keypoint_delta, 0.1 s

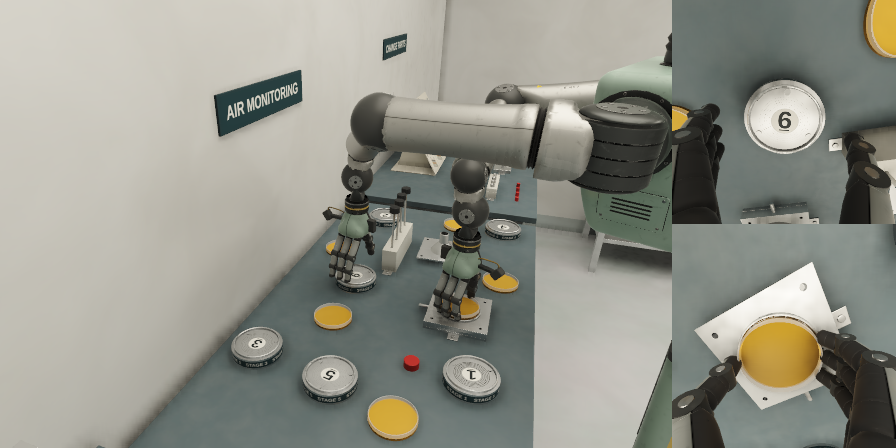R 282 638 905, 0 100 -1, -70 -1 -71, 84, tips 0 -55 145, 23 42 147, 0 46 147, -23 41 147. L 47 615 1059, 0 100 1, 57 0 82, 126, tips 0 76 145, 23 -74 147, 0 -74 147, -23 -74 147. Base. Camera 681, 0 43 90, 100 1 0

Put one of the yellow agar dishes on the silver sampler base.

R500503500490499489510499510t500513500i500494500m500490500r500494500 L500500500500500500500500500 B500500500
